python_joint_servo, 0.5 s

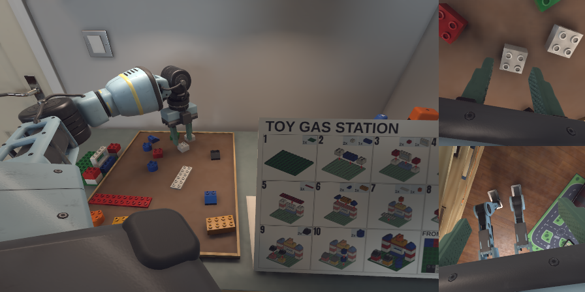R joints 139 39 -79 129 -64 98 -86, 339 -135 178, 0 0 -100, 0 -100 0, 110. L joints 89 84 -52 84 -94 98 93, 431 618 53, -1 0 -100, 100 8 -1, 45. Torso joints 366. Base. Head 53 34. Camera 182 70 425, 50 66 -57, 80 -60 0
right.servo_j([2.428, 0.682, -1.384, 2.259, -1.115, 1.702, -1.508])
right.gripper.move(0.110)
left.servo_j([1.559, 1.472, -0.904, 1.470, -1.635, 1.711, 1.627])
left.gripper.move(0.045)
torso.move(0.366)
base.move(0.000, 0.000, 0.000)
head.move(0.924, 0.601)

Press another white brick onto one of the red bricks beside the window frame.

left.servo_j([1.505, 1.473, -0.930, 1.466, -1.631, 1.630, 1.624])
